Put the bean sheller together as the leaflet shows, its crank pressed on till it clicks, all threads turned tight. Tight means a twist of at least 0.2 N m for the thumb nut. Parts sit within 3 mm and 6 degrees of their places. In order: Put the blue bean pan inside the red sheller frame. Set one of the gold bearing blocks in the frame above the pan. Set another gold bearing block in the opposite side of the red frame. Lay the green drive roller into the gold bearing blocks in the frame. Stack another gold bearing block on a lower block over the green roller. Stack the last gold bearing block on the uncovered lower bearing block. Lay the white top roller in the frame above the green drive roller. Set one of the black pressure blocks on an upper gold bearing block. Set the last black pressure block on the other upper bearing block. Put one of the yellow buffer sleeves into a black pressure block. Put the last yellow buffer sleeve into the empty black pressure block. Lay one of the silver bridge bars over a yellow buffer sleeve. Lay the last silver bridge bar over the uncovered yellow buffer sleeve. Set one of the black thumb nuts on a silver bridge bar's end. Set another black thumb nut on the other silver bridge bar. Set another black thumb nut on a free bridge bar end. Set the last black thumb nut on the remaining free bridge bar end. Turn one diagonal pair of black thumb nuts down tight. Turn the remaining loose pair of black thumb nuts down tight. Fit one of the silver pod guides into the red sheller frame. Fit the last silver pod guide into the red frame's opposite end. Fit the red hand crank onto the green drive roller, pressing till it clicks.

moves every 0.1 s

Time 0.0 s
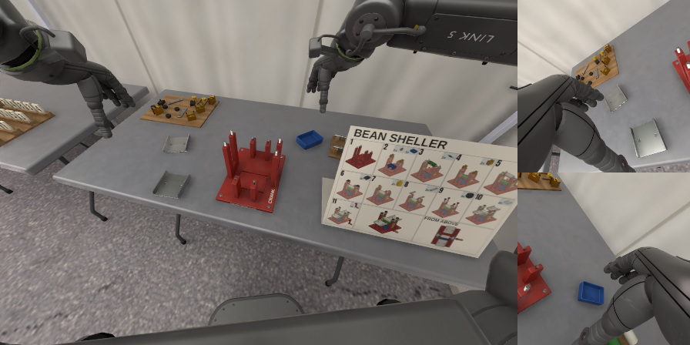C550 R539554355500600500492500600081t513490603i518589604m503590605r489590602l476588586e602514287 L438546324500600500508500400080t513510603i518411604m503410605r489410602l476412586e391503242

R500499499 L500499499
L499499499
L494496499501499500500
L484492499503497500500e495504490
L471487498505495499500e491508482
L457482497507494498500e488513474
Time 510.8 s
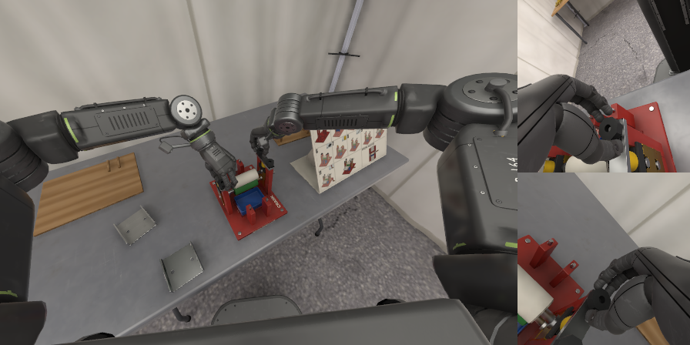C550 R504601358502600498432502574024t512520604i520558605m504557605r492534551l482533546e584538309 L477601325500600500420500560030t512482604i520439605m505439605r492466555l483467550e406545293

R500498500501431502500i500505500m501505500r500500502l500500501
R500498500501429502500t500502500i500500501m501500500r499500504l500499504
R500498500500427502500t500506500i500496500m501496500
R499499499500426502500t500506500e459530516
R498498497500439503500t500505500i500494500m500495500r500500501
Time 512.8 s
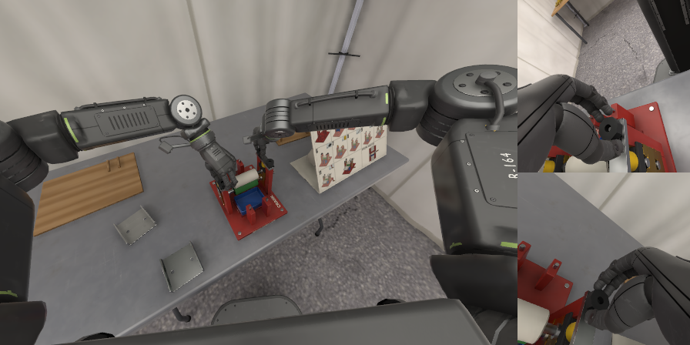C550 R504601358500600500470500596024t513520605i520557605m505557605r492533551l482533546e580536310 L477601325500600500420500560030t512482604i520439605m505439605r492466555l483467550e406545294

Rt501496500i500504500m500504500r500500501l500500501
Rt500496499r500500503l500500502
Rt500497500r500501503l500500502
R501499499500495500500t500499500i500501500r500501503l500500502
R501499499500476500500
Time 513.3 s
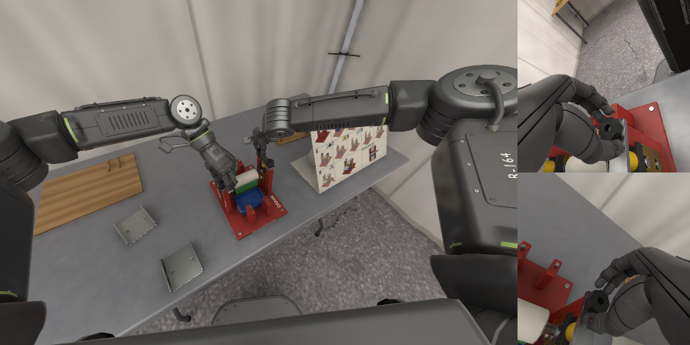C550 R504600358500600500468500595031t513517605i520560605m505561605r492534555l482533549e581536310 L477601325500600500420500560030t512482604i520439605m505439605r492466555l483467550e406545293

R501500498499455500500t500501500l501500501
R500500498500440500500l501500501
R500499499500435501500
R500498501501432501500
R499498501501430502500t500502500i500498500m500498500
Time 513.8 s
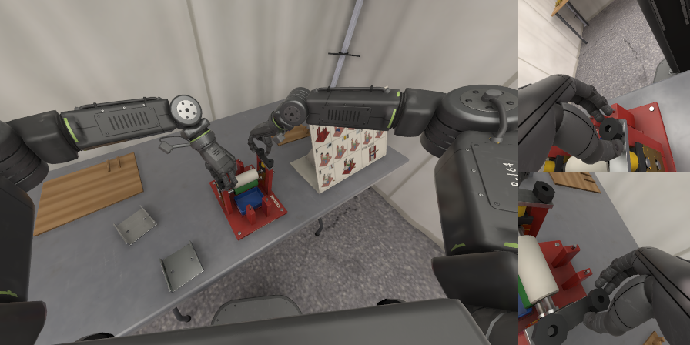C550 R505601358503600499410503543031t513517605i520561605m505561605r492534555l482532550e586542309 L477601325500600500420500560030t512482604i520439605m505439605r492466555l483467550e406545294

R499499499500428502500t500505500i500495500m500495500
R499499498500429503500i500495500e463530514
R499498497500446503500t500505500i500495500m500495500
Rt500501500i500499500m500499500
R500499498500505501500t500511497i499494498m500496498r500500499l500500499
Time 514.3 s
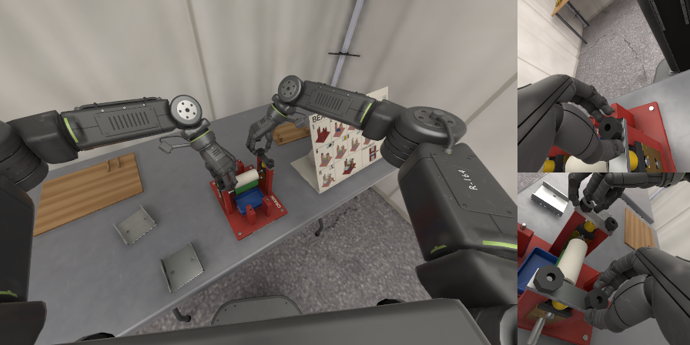C550 R504601358500600500404500471023t514521605i520556606m505556605r492534555l482532550e576553313 L477601325500600500420500560030t512482604i520439605m505439605r492466555l483467550e406545293

R500499499501536499500t501523492i499490497m500491496r500500497l500500498
R501499499500558499500t502530488i498487496m500488495e534476487
R500499499501568500500t503527489i498487496l501500498
R500498498501569502500t505528489i498485495m499487495r500500498l501500498
R499499498501568502500t506526489r500500498e505463493
